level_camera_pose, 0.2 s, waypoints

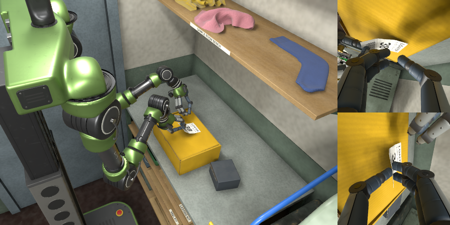R 88 951 960, 68 63 36, 56 -77 30, 0, tips 0 -10 144, 12 4 145, -12 4 146. L 118 934 1049, 31 72 -62, 72 24 65, 13, tips 0 16 146, 12 -15 146, -12 -15 147. Base. Camera 1975, 2 67 75, 100 -2 0
R522738490568563536556423530000t500500500i500500500m500500500 L530733512531572438572524565013t500500500i500500500m500500500 B500500500

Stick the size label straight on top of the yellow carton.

R519743488566566535558425531000t500504498i500495498m500495498 L534739502
